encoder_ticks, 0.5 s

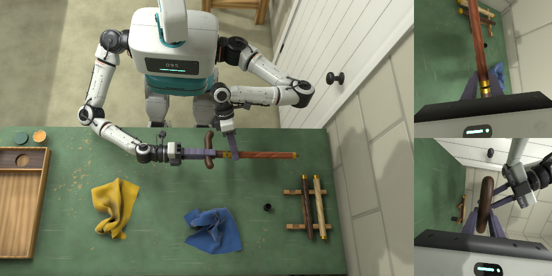R joints 57 19 -63 90 -50 36 -158, 453 177 188, -6 100 -1, 0 1 100, 29. L joints 101 54 -80 136 -114 110 172, 447 265 189, 60 30 -74, 77 4 64, 28. Torso joints 289. Base. Camera 878 144 1413, -37 1 -93, -7 100 3
2693,2267,1328,3071,1477,2458,248,29,3192,2659,1138,3600,753,3302,4009,28,289,0,0,2048

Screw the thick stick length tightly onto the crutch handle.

2691,2265,1330,3069,1478,2460,245,0,3191,2677,1140,3608,745,3294,3997,38,289,0,0,2048
